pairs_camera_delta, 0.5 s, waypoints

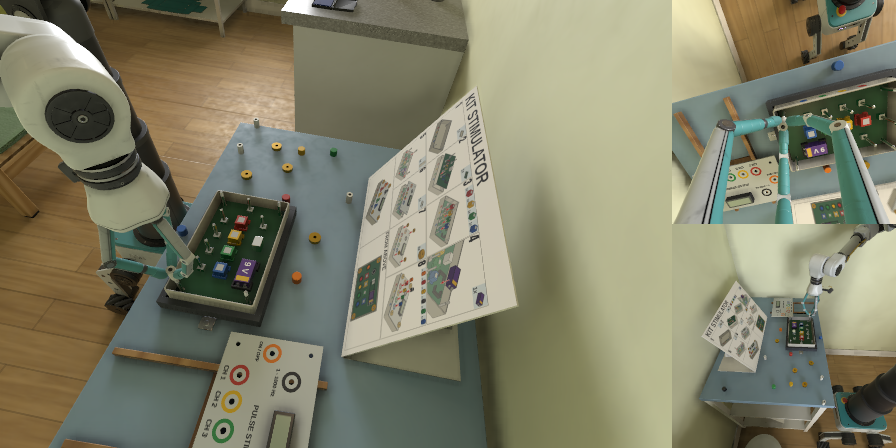R -256 70 519, -8 62 78, 81 -42 41, 9, tips 0 -11 199, 8 5 198, -11 6 199. Base. Camera 557, 8 -62 -78

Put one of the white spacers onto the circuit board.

position x=-1 y=+5 z=+6 rotation rx=+0.2 ry=+0.1 rz=+0.6 grip=-9 thumb thumb_x=+0 thumb_y=+7 thumb_z=-2 index index_x=-5 index_y=-3 index_z=-2 middle middle_x=+9 middle_y=-7 middle_z=-4 | base forward=+0 left=+1 turn_left=+0.0
